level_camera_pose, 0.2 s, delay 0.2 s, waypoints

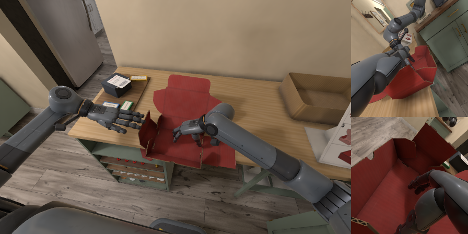R 53 580 344, 0 100 -1, -96 0 29, 94, tips 17 -8 123, 29 102 125, 6 102 125, -13 41 67. L -215 492 340, 34 94 -2, -94 34 5, 28, tips 58 -103 74, 33 -143 96, 6 -153 101, -22 -144 97. Base. Head 12 50. Camera 1409, 0 77 64, 100 0 0
R513645336500600499404500529094t500500500i500500500m500500500r500500500 L446623335534594498406534505028t500500500i500500500m500500500r500500500 B500500500 E500500

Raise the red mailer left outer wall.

Rr500500499 L446623335534594498406534505032t517516510i499509510m500506506r501506506
